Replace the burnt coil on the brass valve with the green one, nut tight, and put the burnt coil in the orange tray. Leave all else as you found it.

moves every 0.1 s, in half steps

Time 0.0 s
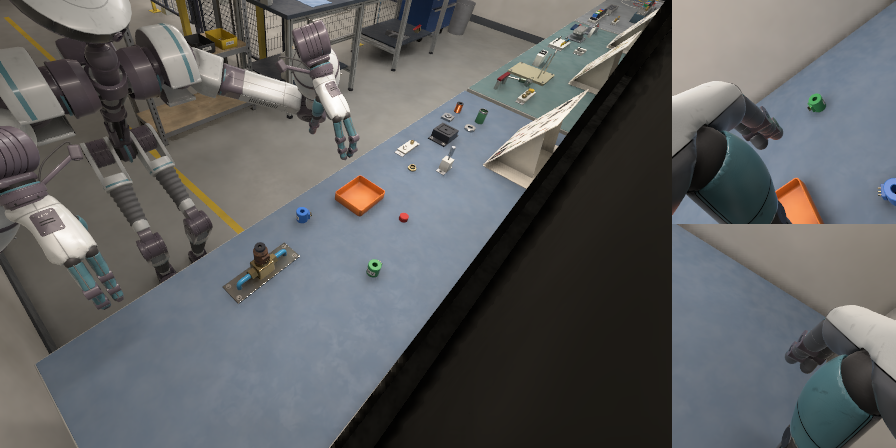C549 R396648339501600500568499427119t521486652i530630654m506630655e298675341 L506639450499600501432499573119t521514652i530370654m506370654e491667547

hold
R500496500 L500496500
R500486500e502488501 L500486500e499484504
R500472500e500474503 L499472502e498468509
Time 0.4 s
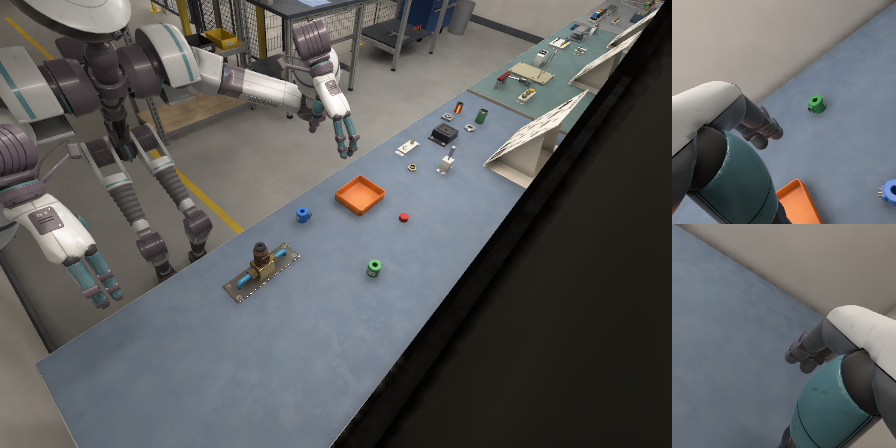C549 R396646339501600500568499427119t521486652i530630654m506630655e299674341 L506637450500600501432499573119t521514652i530370654m506370654e491665547

R499458502498500499500e499462504 L500458503e497454510
R499450502e502454504 L499450502498500499500e498448506
R499440502e506448502 L500440500e500442503
R500442500e506448502 L498442499e500444500
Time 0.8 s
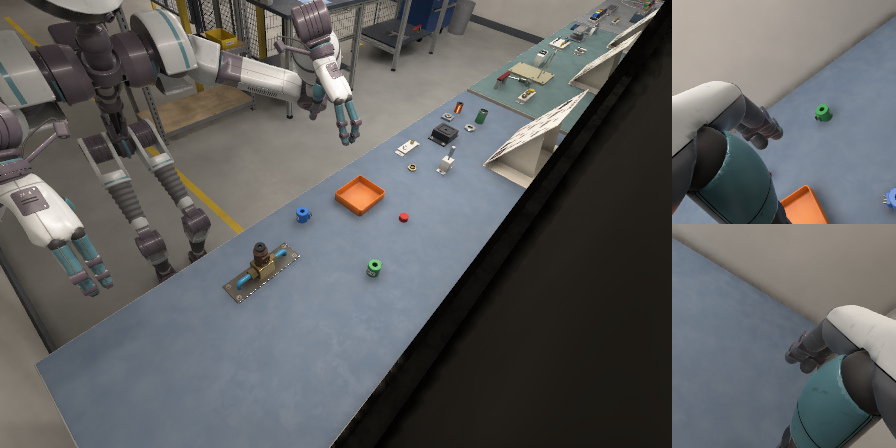C549 R395634339501600499568498427119t521486652i530630654m506630655e299664341 L506626450500600500432500573119t521514652i530370654m506370654e491655548

R500446500e503450502 L500446500e499446502
R500452500e499454504 L500452500e498450503
R500452500e498454506 L500452500e496450505
R500452500498500499500e497452508 L497452500e495450506
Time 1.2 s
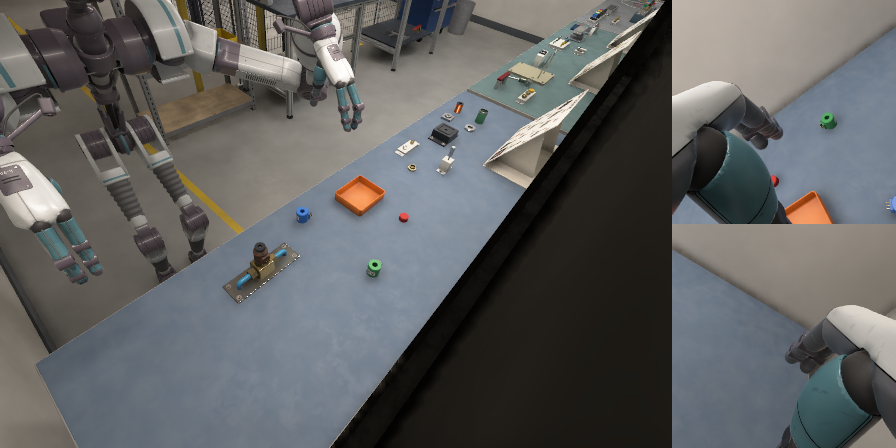C549 R395624339501600499568498427119t521486652i530630654m506630655e300654342 L506615450500600500432500573119t521514652i530370654m506370654e491644549

R500452500e494452508 L499452502e494450508
R499454502e494452508 L500454500e494450508
R500452500e496450509 L500454500e492450507
R500454500e493450510 L500452500498500499500e491448508
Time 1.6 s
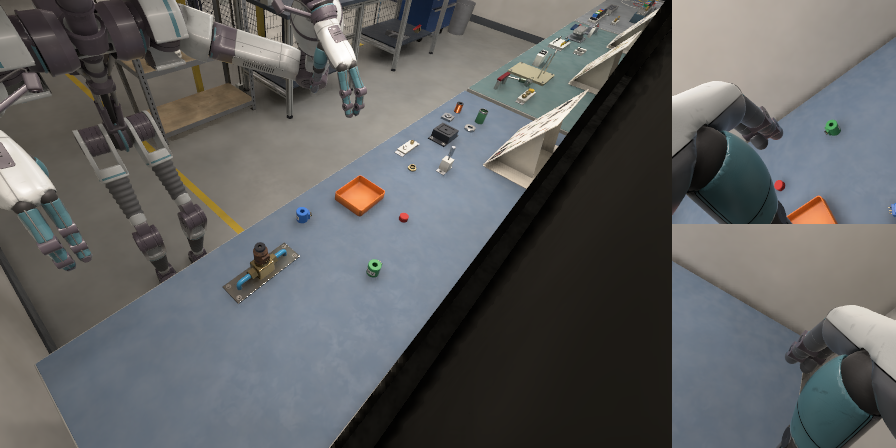C549 R395614339502600498568498427119t521486652i530630654m506630655e299644344 L506605451500600500432500573119t521514652i530370654m506370654e490633550

R500456500e491450511 L500454500e490450510
R499460502e490454513 L500458500e490450510
R500460500e492454514 L500460500500500500500e488452509
R501470498e488460519 L501470498502500501500e486456512
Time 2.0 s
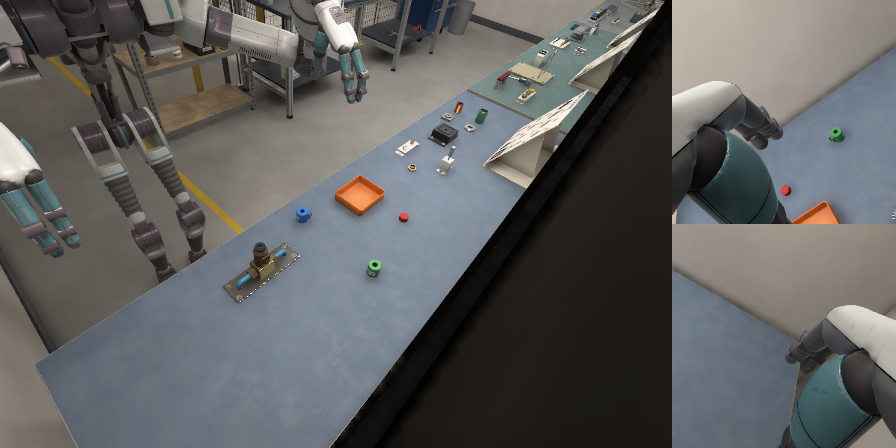C549 R395605339502600499568498427119t521486652i530630654m506630655e297634346 L506596451500600500432501573119t521514652i530370654m506370654e488623551

R501486498502500501500e484468521 L501486498e483464515
R501502498e491488516 L502502497502500501500
R501508498502500501500 L501508498
hold
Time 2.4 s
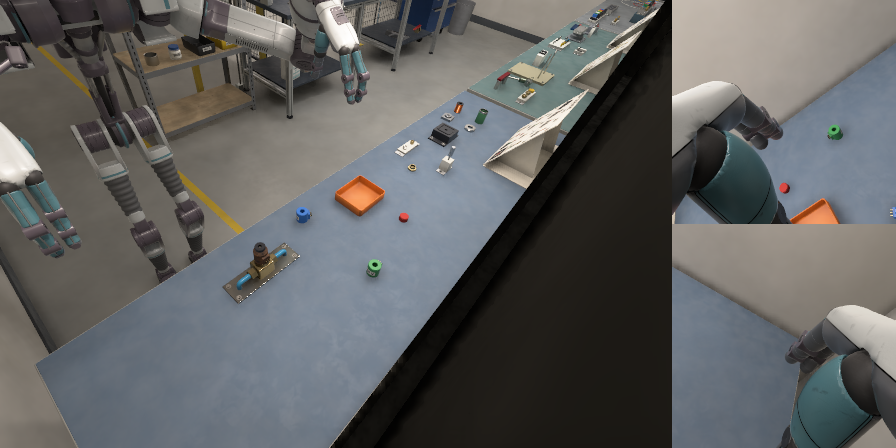C549 R395606339500600500568500427119t521486652i530630654m506630655e295631349 L506598450499600501432499573119t521514652i530370654m506370654e485618554

hold
hold
hold
hold
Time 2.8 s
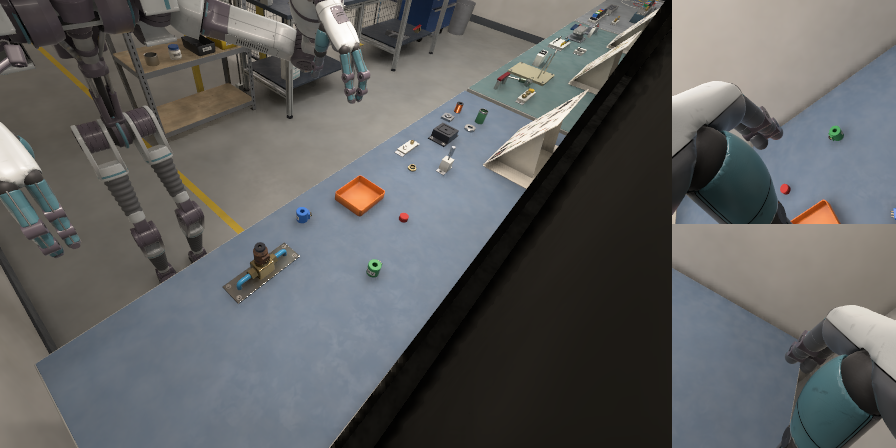C549 R396605339501600500568499427119t521486652i530630654m506630655e295631349 L506597450499600501432499573119t521514652i530370654m506370654e485618553

Ri501500500m501500500
Ri503500500m502500500
Ri503500500m503500500
hold
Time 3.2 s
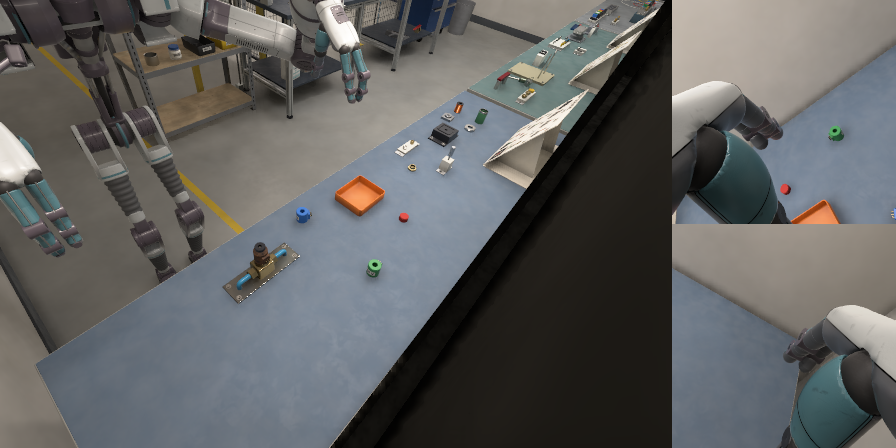C549 R396605339501600500568499427119t521486652i533629654m508630655e295631349 L506597450499600501432499573119t521514652i530370654m506370654e485618553

hold
hold
hold
R510508507t500501500i501496501m500499500e491490496
R522518514500502500500t500504501i501493501m500496500e483478492
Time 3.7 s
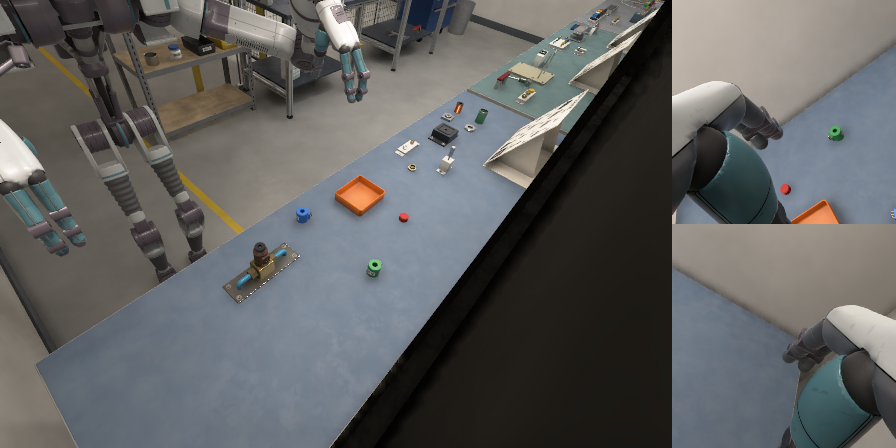C549 R397607340501600500568499427119t521487652i534627654m509630654e295630349 L506597450500600501432499573119t521514652i530370654m506370654e485618553

R535532524t500507501i500490501m500492500e484472491
R547544534500502500500t500509501i500490500m500490500e490470490
R560560543500504500500t500510501i500490500m500489500e500468487
R572568550t500511500i500490500m500489500e520480490
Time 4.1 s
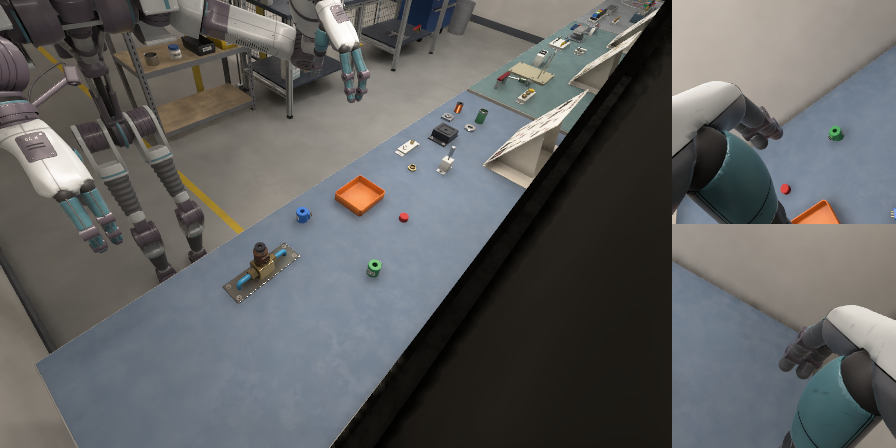C549 R407616347500600499566500425096t522498654i534613655m509617654e293623347 L506596450500600501432499573119t521514652i530370654m506370654e485618554

R579574555501504498500t500511500i500490500m500489500e546510502
R580576556501504498500t500510500i500490500m500489500e565534514
R580574556498504499500t500510500i500490500m500489500e570542521
R580576556498504499500t500510500i500489500m500489500e573542523
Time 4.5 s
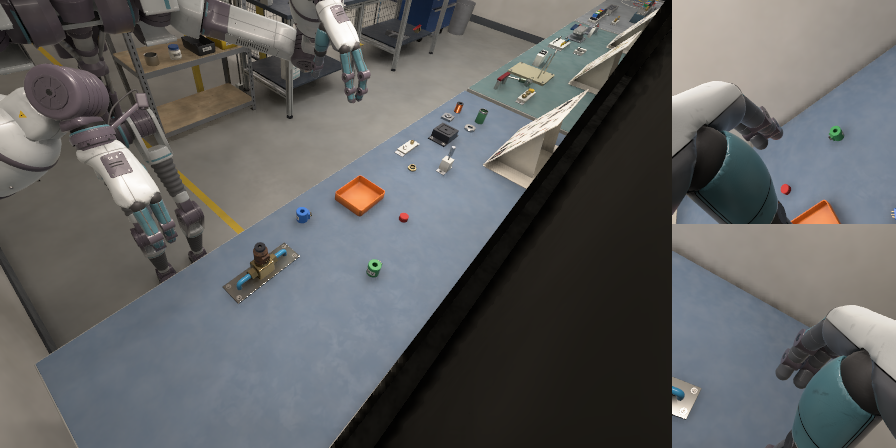C549 R423632359500600500564500423070t522512654i534600655m509603655e305628349 L506597450500600501432499573119t521514652i530370654m506370654e485618553

R579576558500504500500t500510500i500489500m500489500e573542526
R577576557500504500500t500510500i500489500m500489500e571540529
R577574554498504499500t500509500i500494500m500490500e568538532
R575572553498504499500t500509500i500495500m500495500e567538534
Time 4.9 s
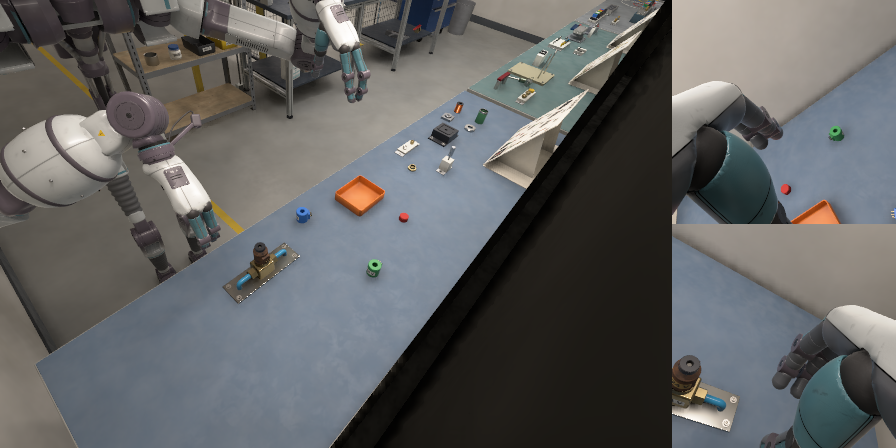C549 R439648370499600500561500421045t522523654i534589655m509590655e320636355 L506596450500600501432499573119t521514652i530370654m506370654e485618553

R566564548501504498500t500499500i500498500m500499500e560534533
R557554541501504498500t501510498i500492498m500494498e549526528
R541538529t500501500i500499500m500498500 L500498500
R527528521t500504500i500501500m500498500
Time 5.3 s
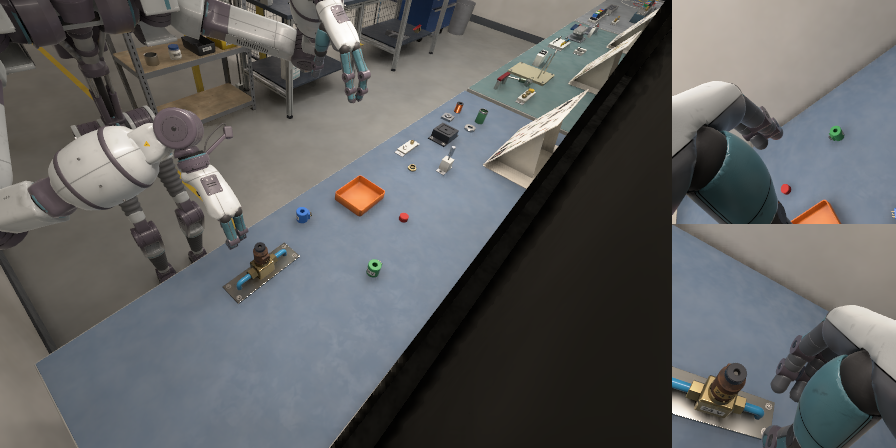C549 R450658378499600500560501420036t522529653i534584654m509586654e331641361 L506597450500600501432499573119t521514652i530370654m506370654e485618553

R513514510t500510498i499497499m500496499
Rt500501500i500501500m501500500
Rm500501501
hold
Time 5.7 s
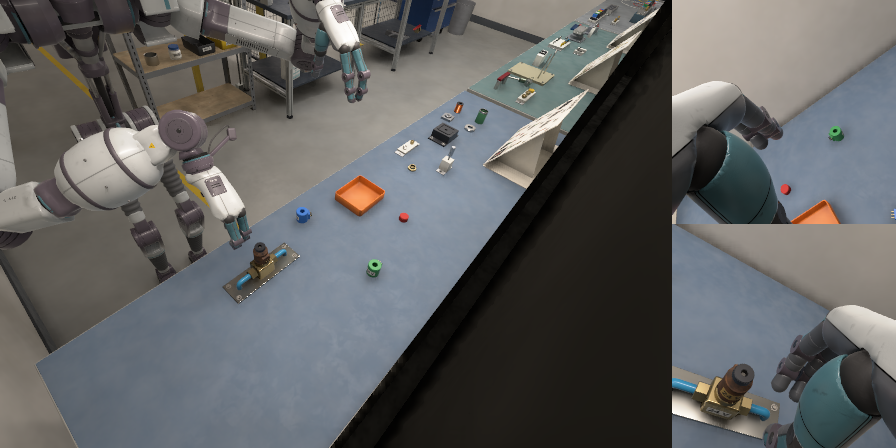C549 R451659379500600500560500420034t522531653i533585654m509586654e332642362 L506596450500600501432499573119t521514652i530370654m506370654e485618553

R503500500
R517502498
R532504497
R552508495
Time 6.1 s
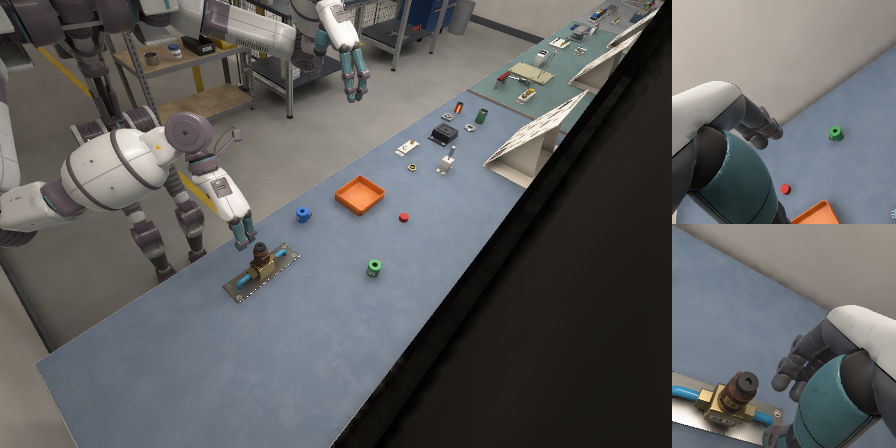C549 R455660378500600500560500420036t522530653i533586654m509586655e335642363 L506596450500600501432499573119t521514652i530370654m506370654e485618553

R565514494
R559524495
R542534497
R520534497
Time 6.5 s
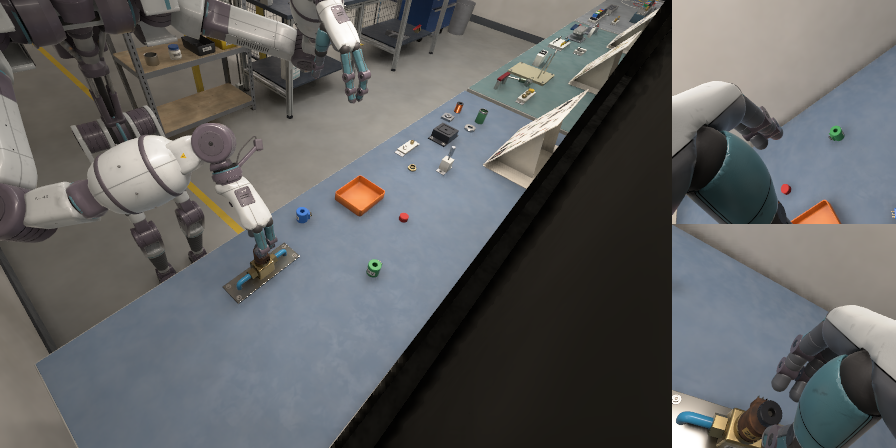C549 R466665378499600500560501420036t522530653i533586654m509586655e343642367 L506597450500600501432499573119t521514652i530370654m506370654e485618553

R504530498
R498524499e493506500
R498522499e493502500
R500512500
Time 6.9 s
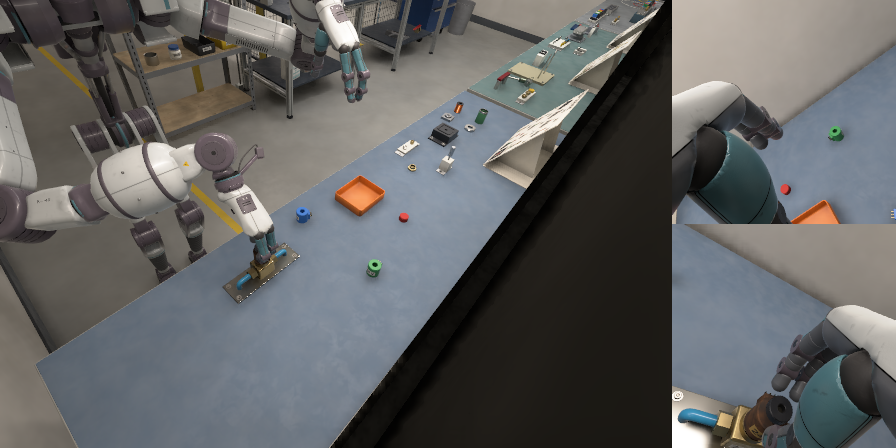C549 R466670377500600500560500420036t522530653i533586654m509586655e343644367 L506596450500600501432499573119t521514652i530370654m506370654e485618553

hold
hold
R500500500
Rt500502500i500499500m500498500
Rt500505500i500495500m500495500
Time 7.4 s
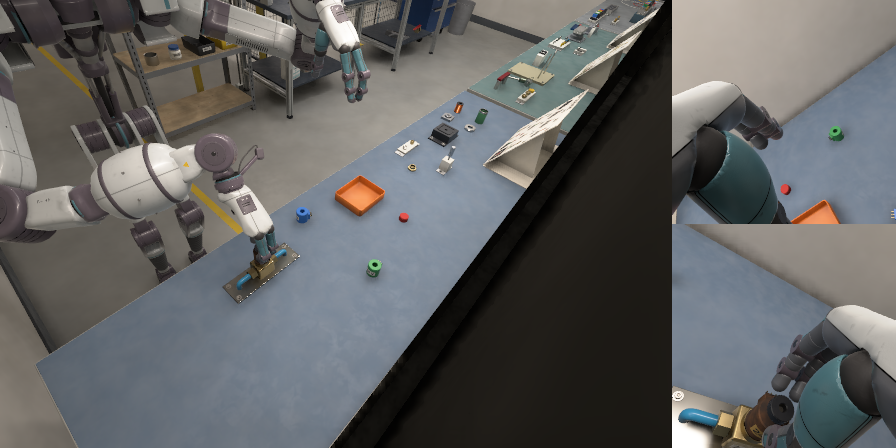C549 R466670378500600500560500420034t522531653i533585655m509585655e342644367 L506596450500600501432499573119t521514652i530370654m506370654e485618554

Rm500495500
Rt500504500i500495500m500494500
Rt499504500i500495500m500494500
Ri500495500m500494500
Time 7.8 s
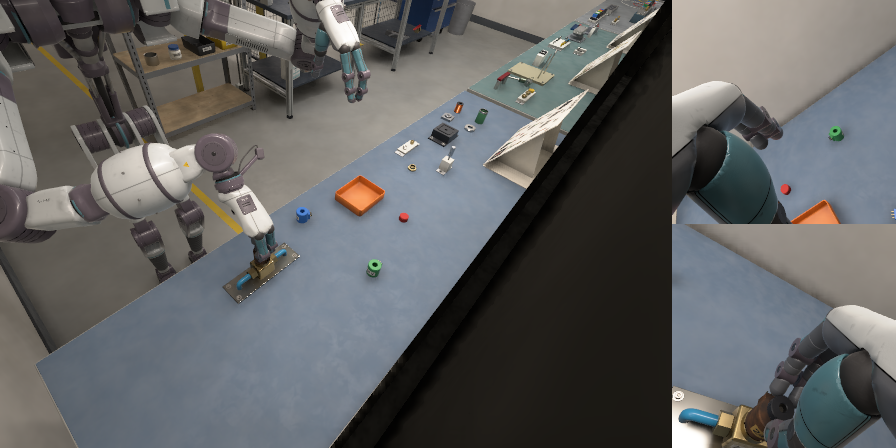C549 R466670378500600500560500420022t521536653i534579655m509577655e342644367 L506596450500600501432499573119t521514652i530370654m506370654e485618554

Rt500504500i500495500m500494500
Rt500499500i500500499m500494500
Rt501507498i499496499m500497498
Rt502522493i498489497m500491495
Rt504534487i498483494m499486492
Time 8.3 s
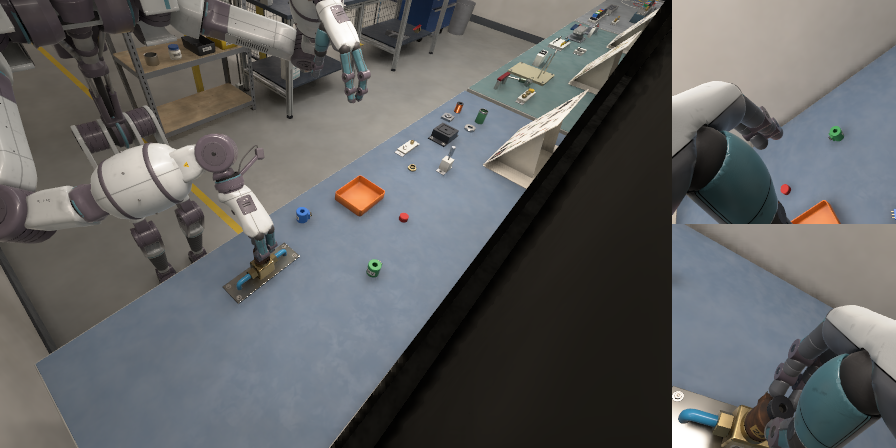C549 R466670377500600500560500420018t521537653i533577655m509574654e342644367 L506596450500600501432499573119t521514652i530370654m506370654e485618554

Rt503527491i498487495m499488494
Ri498486495
Rt503526491i497487496
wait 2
R502498501500494500500
R502498501500484500500
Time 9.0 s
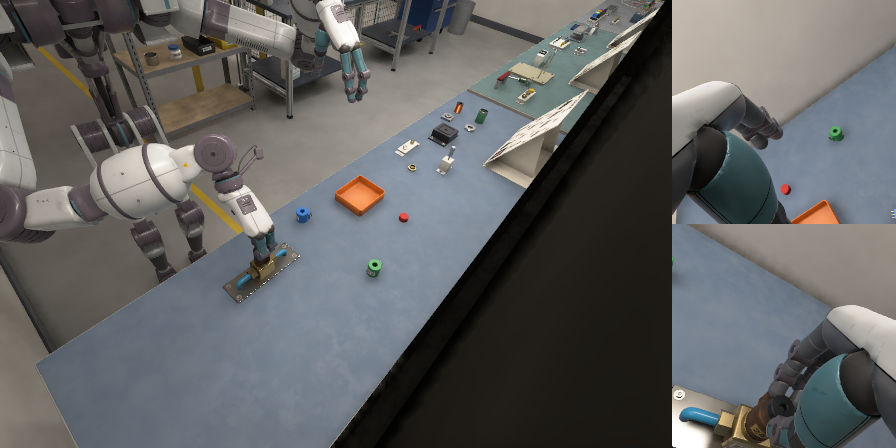C549 R466670378500600500562500422016t521539653i534576654m508574654e342644367 L506596450500600501432499573119t521514652i530370654m506370654e485618554

R502498501500476500500
R500498500500470500500
R501498498500464500500
R501498498500460500500t502528490i498485495m500488495
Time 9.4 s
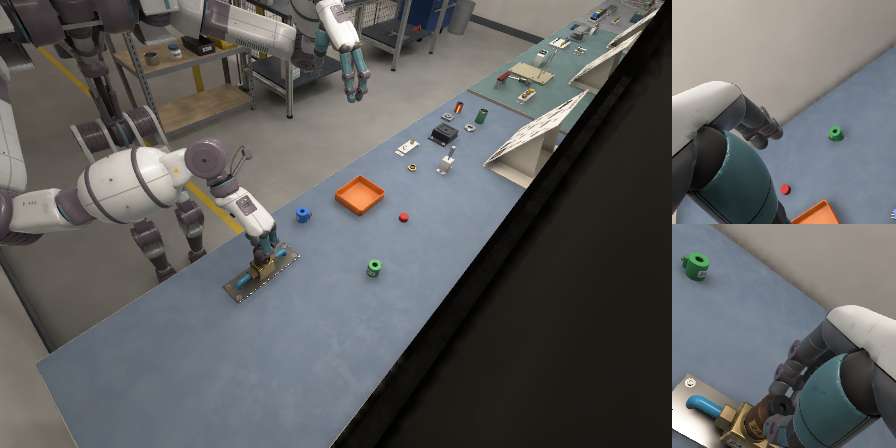C549 R466670378499600499578500438015t524539653i533576655m508572654e338643364 L506596450500600501432499573119t521514652i530370654m506370654e485618554

R503498500501458498500t501531488i498484494m500488494
R503498500501458498500t500534486i497482493m500487493e475484481
R503498502503454500500t498537484i497480492m499486493
R503498502503454500500t497536485m499487494
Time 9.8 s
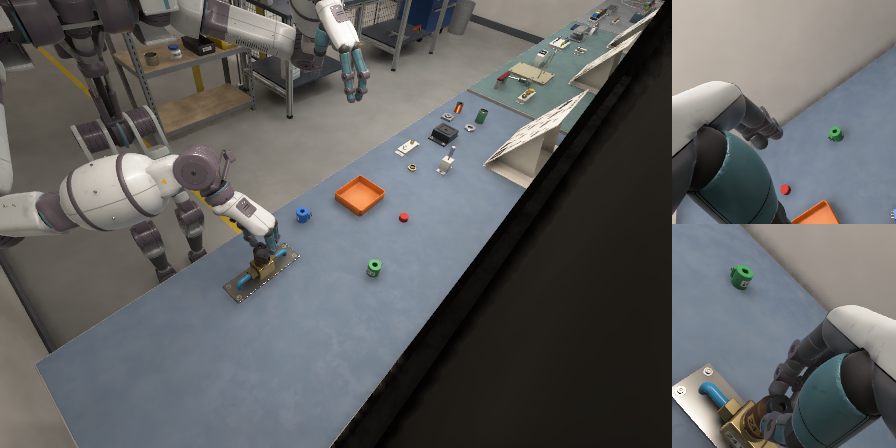C549 R466670377499600499593500464013t528539653i534576655m508570653e333640361 L506596450500600501432499573119t521514652i530370654m506370654e485618553

R503498502501470498500t496536485
R503498502501488498500
Rt495537484
hold
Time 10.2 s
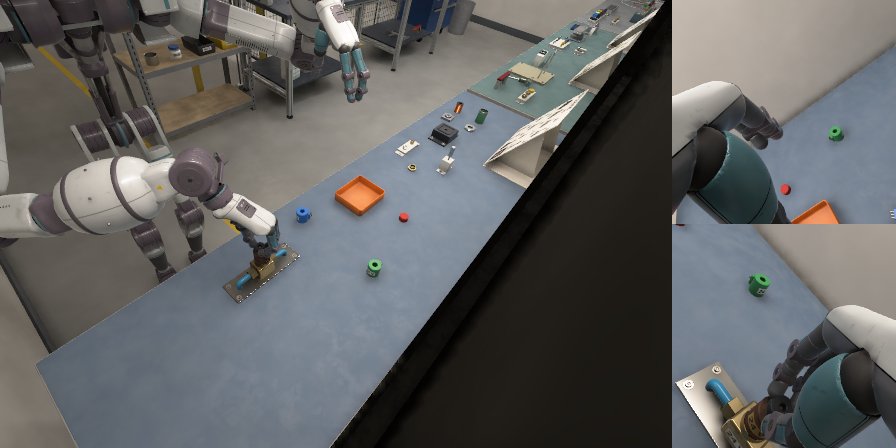C549 R466670377500600500596500473013t526539653i535575654m508571653e331639360 L506596450500600501432499573119t521514652i530370654m506370654e485618554

R503498502500498500500t495534486i496483494m500489495
R503498502500488500500t494528490i497487495m500492496
R502498501500476500500t493522492i497489496m501494497
R502498501503450500500t493519494i498491497m501495498
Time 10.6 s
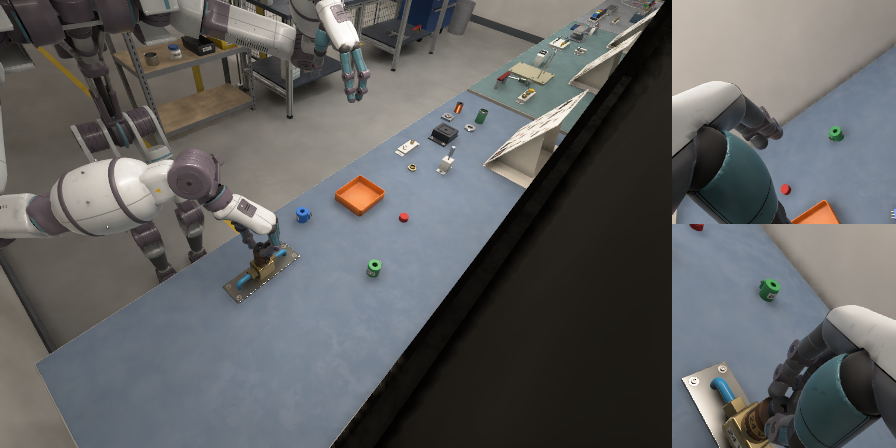C549 R466670378500600499599500484015t521539653i534575654m509574654e331639359 L506596450500600501432499573119t521514652i530370654m506370654e485618554

R502498501503428500500t495517495i498492498m501494498e496468482
R501498498503416500500t498515495i499494498m500494497e507458480
R501498498503416500500t499514496i499495498m500494497
R502498497503416500500t500513497i499496499m500494498
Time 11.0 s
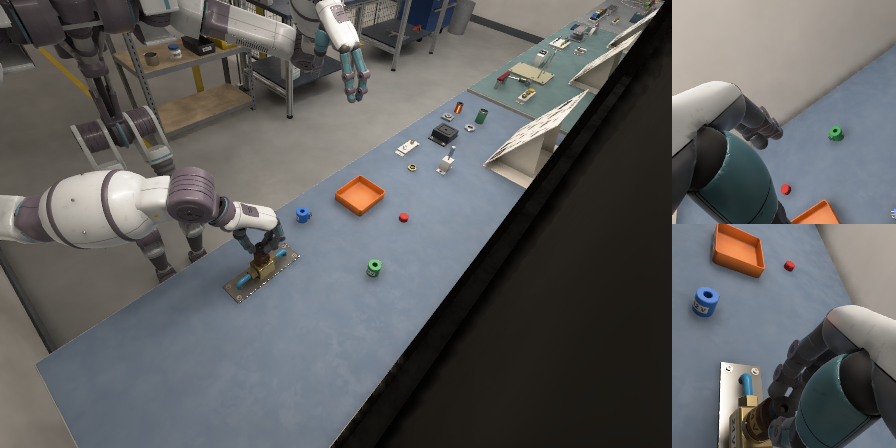C549 R466670378500600499591500541016t519538653i534575654m509575654e332632356 L506596450500600501432499573119t521514652i530370654m506370654e485618553

R503498500503412500500t500512497
R503498500502410501500t500512497
R503500500502404501500t500511497
R503498500500398503500e608456537
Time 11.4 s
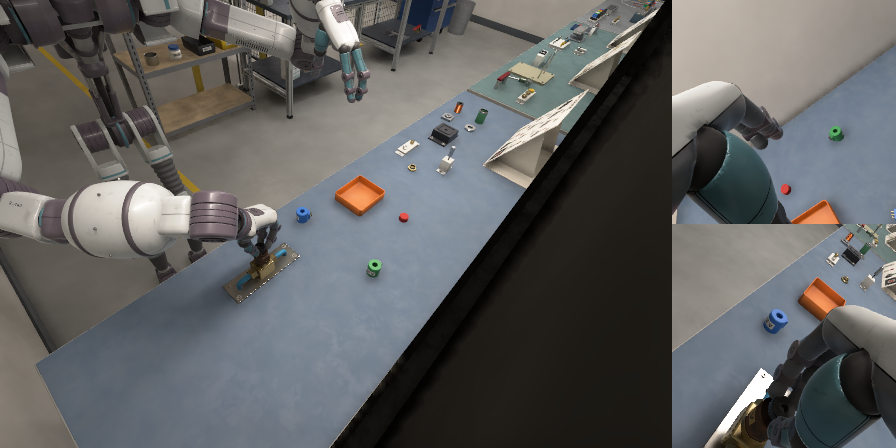C549 R467670377501600500547500588016t519538653i534575655m509575655e345629360 L506596450500600501432499573119t521514652i530370654m506370654e485618553

R503498500500392503500e618436543
R503498500500388503500t500511497
R503498502500386503500
R503498502498388503500t500510497e616430572
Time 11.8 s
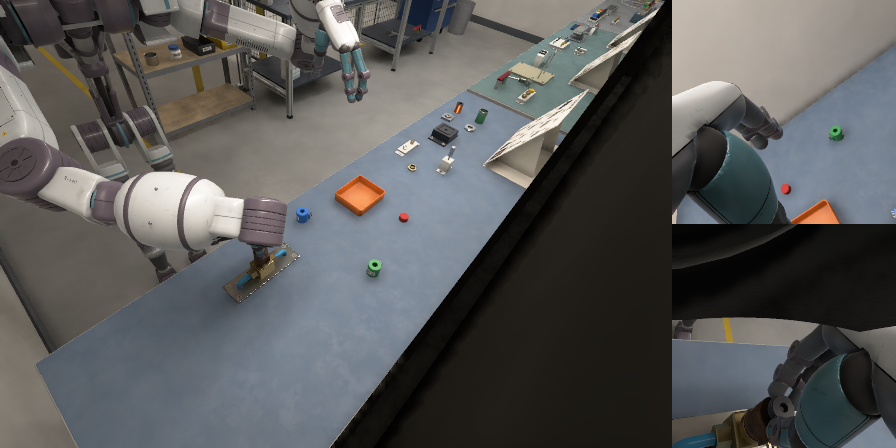C549 R467670377502600501470499595016t520538653i534576655m510575655e368618371 L506596450500600501432499573119t521514652i530370654m506370654e485618553

R502498501498420503500
R502496501498462503500
hold
hold
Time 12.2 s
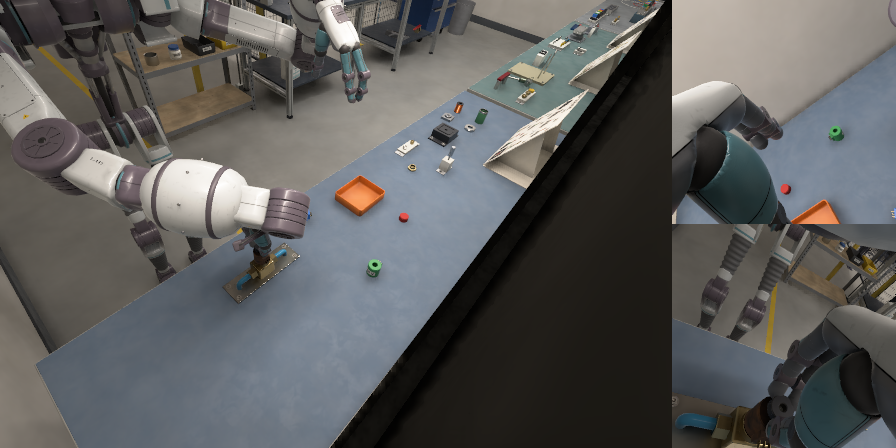C549 R467670377501600501446500584017t521538653i534576655m510575655e378611378 L506596450500600501432499573119t521514652i530370654m506370654e485618553

R500498500499502502500t499509498m499495498
R500500500499504502500t500504499i499497499m500498499e498488496
R500500500499508502500t500499500i500501500m501500500e493486490
R498498499499518502500m500501500e487492485
